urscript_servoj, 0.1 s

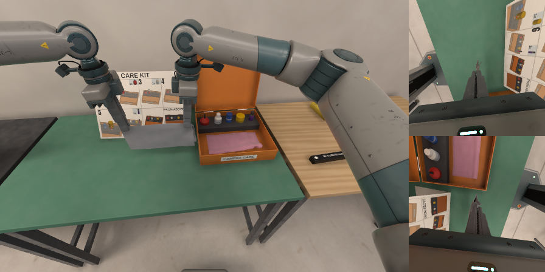R joints 97 11 -82 91 -82 95 -13, 576 61 202, -1 8 -100, -100 -9 0, 2. L joints 119 50 -111 110 -70 81 -29, 556 268 204, 0 -8 -100, 100 9 0, 3. Torso joints 632. Base. Head 0 44. Camera 139 1 561, 72 0 -69, 0 -100 0
servoj([1.6919, 0.1838, -1.4231, 1.5918, -1.4283, 1.6525, -0.2342]) # right
rq_move(250) # right
servoj([2.0806, 0.8715, -1.9449, 1.9263, -1.2253, 1.4224, -0.5043]) # left
rq_move(249) # left
set_torso([0.632])
set_base([0.000, 0.000, 0.0000])
set_head([-0.0008, 0.7603])

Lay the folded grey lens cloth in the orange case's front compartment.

servoj([1.6860, 0.2857, -1.4237, 1.5697, -1.4334, 1.6738, -0.3569]) # right
rq_move(255) # right
servoj([2.0423, 0.7183, -1.9263, 1.8230, -1.2090, 1.3834, -0.4623]) # left
rq_move(243) # left
set_base([0.000, 0.000, 0.0004])
set_head([-0.0028, 0.7576])
